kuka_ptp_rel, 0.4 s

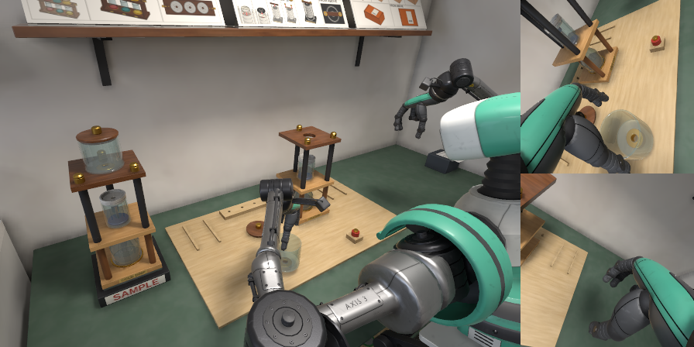R joints 129 68 -71 121 -92 105 -121, 436 -248 351, 0 0 -100, 98 -17 0, 64, tips 15 7 125, 24 86 125, 7 87 125, -10 40 66, -22 39 59. L joints 73 92 -55 131 104 -57 -15, 420 239 138, 0 -1 -100, -63 78 -1, 96, tips 15 9 124, 24 -103 125, 6 -103 125, -10 -40 66, -21 -39 60. Torso joints 170. Base. Camera -79 665 660, 74 -48 -46, -54 -84 2

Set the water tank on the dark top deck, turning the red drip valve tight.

R: PTP_REL {A1 0.05, A2 -0.01, A3 0.03, A4 0.06, A5 0.04, A6 0.05, A7 0.06}
R: GRIP(63.6)
L: PTP_REL {A1 -0.20, A2 0.18, A3 -0.18, A4 0.27, A5 -0.49, A6 0.20, A7 0.01}
